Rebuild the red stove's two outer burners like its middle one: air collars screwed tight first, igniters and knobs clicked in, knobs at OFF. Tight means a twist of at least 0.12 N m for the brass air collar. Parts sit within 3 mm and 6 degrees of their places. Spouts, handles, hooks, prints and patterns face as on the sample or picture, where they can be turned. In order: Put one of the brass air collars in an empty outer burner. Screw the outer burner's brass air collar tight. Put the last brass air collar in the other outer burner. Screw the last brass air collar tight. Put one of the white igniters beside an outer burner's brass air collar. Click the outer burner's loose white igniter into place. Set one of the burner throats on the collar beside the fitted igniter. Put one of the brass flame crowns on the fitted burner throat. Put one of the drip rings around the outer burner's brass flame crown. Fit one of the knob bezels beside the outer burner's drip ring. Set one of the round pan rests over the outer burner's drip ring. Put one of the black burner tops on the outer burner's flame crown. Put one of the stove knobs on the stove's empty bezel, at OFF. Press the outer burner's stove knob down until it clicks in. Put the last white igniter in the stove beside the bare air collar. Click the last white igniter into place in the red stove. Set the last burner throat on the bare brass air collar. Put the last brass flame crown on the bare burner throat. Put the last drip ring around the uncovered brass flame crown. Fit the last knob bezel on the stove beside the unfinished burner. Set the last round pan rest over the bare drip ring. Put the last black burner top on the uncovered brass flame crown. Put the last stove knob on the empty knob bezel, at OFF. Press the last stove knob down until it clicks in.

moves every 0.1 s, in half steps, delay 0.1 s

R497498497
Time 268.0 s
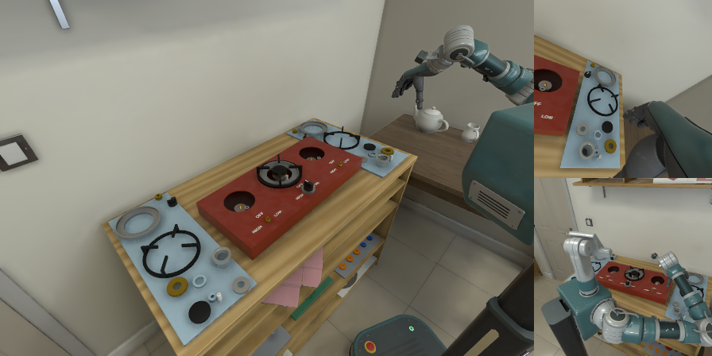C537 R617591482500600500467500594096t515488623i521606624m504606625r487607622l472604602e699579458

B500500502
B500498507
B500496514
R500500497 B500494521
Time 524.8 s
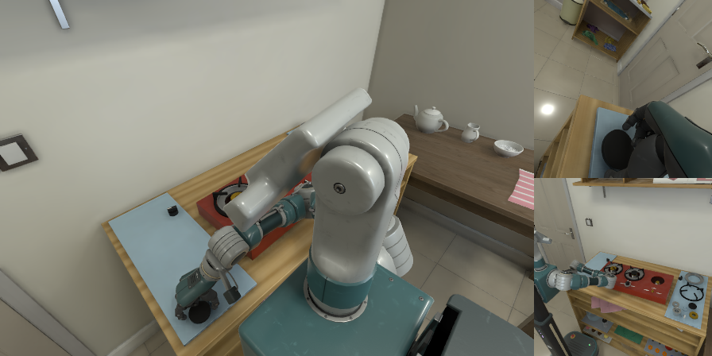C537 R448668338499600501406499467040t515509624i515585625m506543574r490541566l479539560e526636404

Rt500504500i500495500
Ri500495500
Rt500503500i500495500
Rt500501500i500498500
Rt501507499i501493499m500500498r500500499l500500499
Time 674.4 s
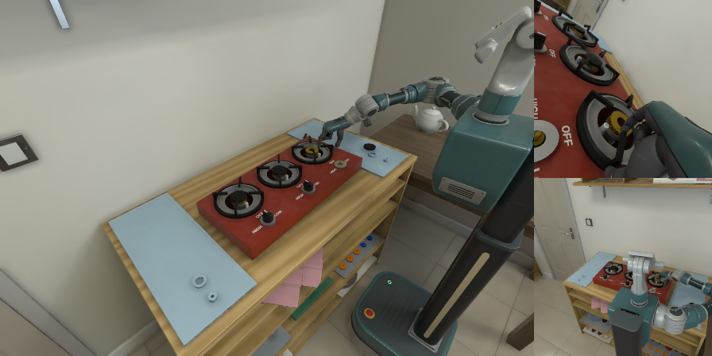C537 R556648503477597499403477499036t516511624i516580626m506545563r490543556l478542551e668602532

Rt500497500m500499506r500499502l500500503
Rt499500500m500498507r500498506l500499504
Rm500499507r500499504l501498506
R500498497m500500506r500498506
R500488497i499500500r500499505l501499502
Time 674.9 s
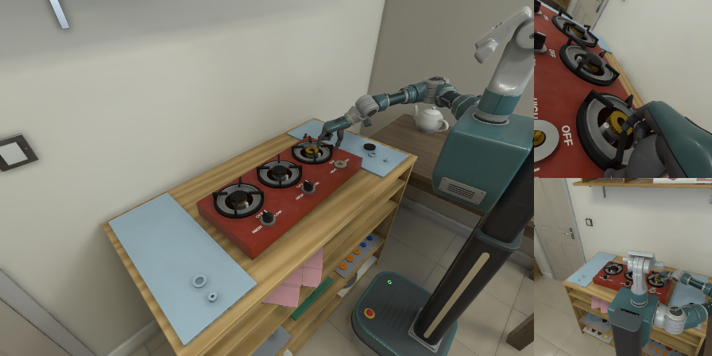C537 R556648503477597499403477499039t515509624i516584626m506543570r490541560l478541555e668603532

R500474497l500500502
R500460497m500500501
R503452498r500500501
R516462505502498499500l501500501
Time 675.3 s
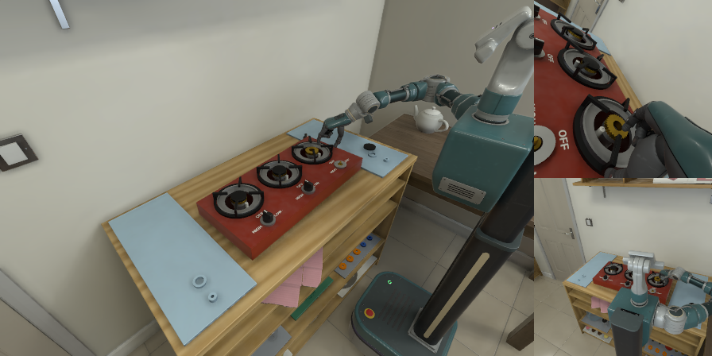C537 R556644503477597499403477500039t515510624i515584626m506544574r490540565l478540559e668600532

R537480515500494497500
R560498529501486494500l501499501e565488495
R577506537501478492500e578490493
R585514541501474492500e580498489
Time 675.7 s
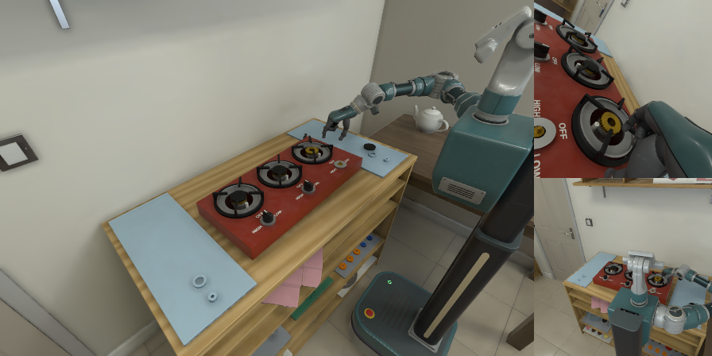C537 R564639507479598499402479494038t515510624i515584626m506543574r490540566l479539560e676597532

R586520542503474490500
R586522542503474488500
R586526539503472488500
R585528538503470490500
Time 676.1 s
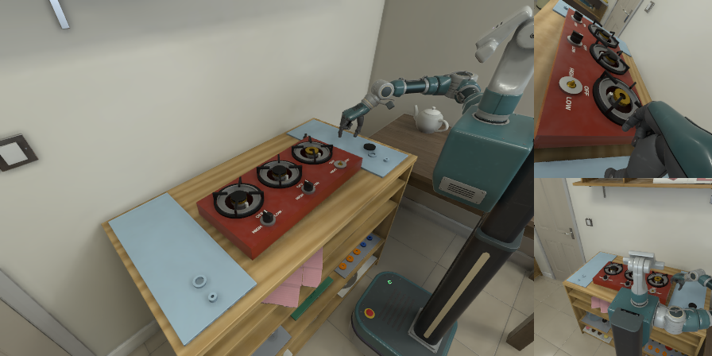C537 R583643517487599497404487476038t515510624i515584626m506543574r490540566l479539560e693598528

R585532541504472492500
R582538540505472491500
R579542537505472491500
R567546531505476491500
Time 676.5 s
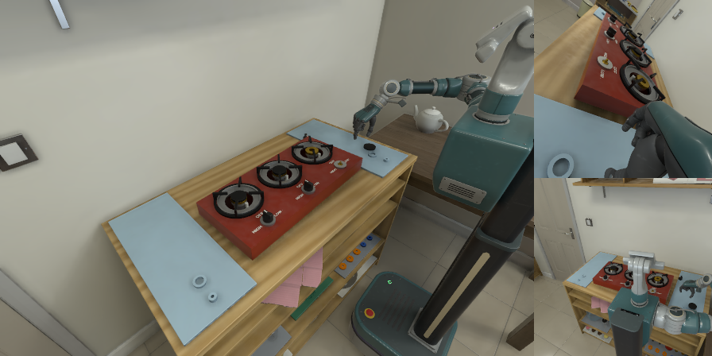C537 R602650526494600498411494455038t515510624i515584626m506543574r490540566l479539560e704600524

R554548524505482494500
R533542513504488495500
R515528503
R504514499
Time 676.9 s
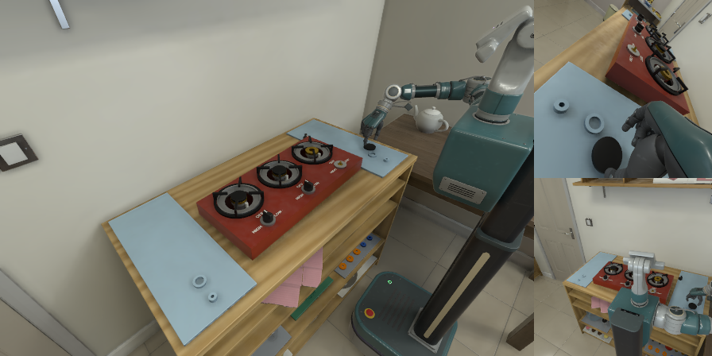C537 R614660532499600500418499443038t515510624i515584626m506543574r490540566l479539560e708601522

hold
hold
hold
R499500498t500496500i500504500
R499504498
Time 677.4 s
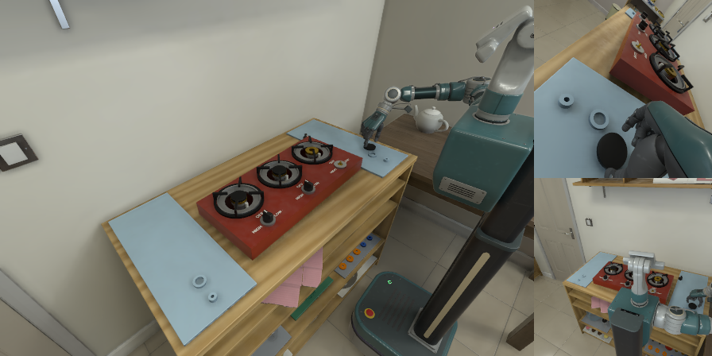C537 R615662532500600500418500443039t515510624i515584626m506543574r490540566l479539560e708601522

R499506498
R498508497
R498510497
R499510498
